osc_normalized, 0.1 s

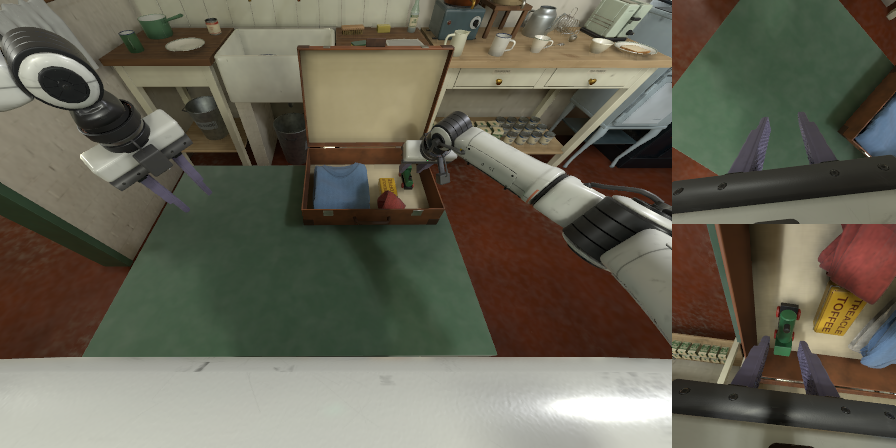R 706 -242 68, 53 -1 -85, 1 100 0, 45. L 463 303 201, 18 0 -98, 75 -65 14, 45. Base. Head 0 55. Camera 142 0 560, 57 0 -82, 0 -100 0

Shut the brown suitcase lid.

[-0.012, 0.013, 0.076, 0.000, -0.016, -0.002, 0.25, 0.000, 0.000, 0.000, 0.000, 0.000, 0.000, 0.30, 0.000, 0.000, 0.000, 0.000, 0.000]
